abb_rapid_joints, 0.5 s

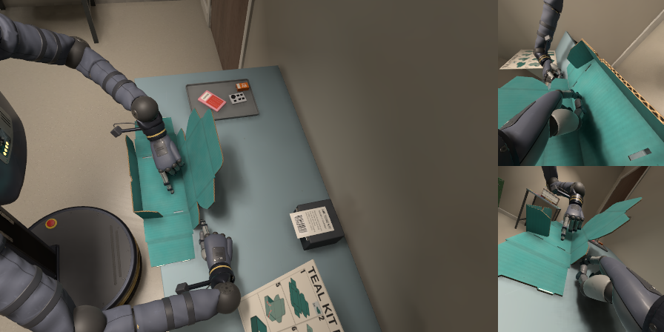R joints 29 32 -24 61 101 -80 -86, 523 -212 850, -5 42 -90, 18 90 41, 0, tips 33 78 95, 29 110 122, 5 40 64, -10 38 59, -22 38 55. L joints 33 33 -59 107 53 -53 -38, 459 29 872, 30 -3 -95, -4 100 -5, 0, tips 33 -78 95, 29 -110 121, 6 -40 64, -10 -38 59, -22 -38 55. Torso joints 779. Camera 429 -511 1873, 24 45 -86, 96 -25 14
T_ROB_R: MoveAbsJ [29.2,32.0,-24.5,61.0,101.4,-80.0,-85.5], vmax, fine, tool0;
T_ROB_R: g_MoveTo 0.0;
T_ROB_R: Set_thumb [32.8,77.8,94.8];
T_ROB_R: Set_index [29.1,109.8,121.6];
T_ROB_R: Set_middle [5.3,40.3,63.9];
T_ROB_R: Set_ring [-9.7,37.6,58.5];
T_ROB_R: Set_little [-21.6,37.5,54.5];
T_ROB_L: MoveAbsJ [32.6,33.5,-58.6,106.6,52.8,-53.0,-37.8], vmax, fine, tool0;
T_ROB_L: g_MoveTo 0.0;
T_ROB_L: Set_thumb [32.7,-77.6,94.6];
T_ROB_L: Set_index [28.7,-110.3,121.4];
T_ROB_L: Set_middle [5.7,-40.0,63.5];
T_ROB_L: Set_ring [-9.7,-37.5,58.8];
T_ROB_L: Set_little [-21.8,-37.9,54.7];
Set_torso [778.5];

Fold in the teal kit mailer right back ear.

T_ROB_R: MoveAbsJ [26.1,33.8,-23.3,65.7,101.9,-78.9,-84.1], vmax, fine, tool0;
T_ROB_R: Set_thumb [33.4,77.5,95.4];
T_ROB_R: Set_index [29.2,109.8,121.7];
T_ROB_R: Set_middle [5.3,40.3,63.8];
T_ROB_R: Set_ring [-10.2,37.5,59.2];
T_ROB_R: Set_little [-21.5,37.1,55.0];
T_ROB_L: MoveAbsJ [32.8,32.7,-59.6,105.9,50.7,-54.7,-36.9], vmax, fine, tool0;
T_ROB_L: Set_thumb [32.8,-77.5,94.9];
T_ROB_L: Set_index [31.9,-102.0,123.3];
T_ROB_L: Set_middle [5.7,-40.0,63.4];
T_ROB_L: Set_ring [-9.7,-37.6,59.1];
T_ROB_L: Set_little [-21.6,-37.9,54.7];
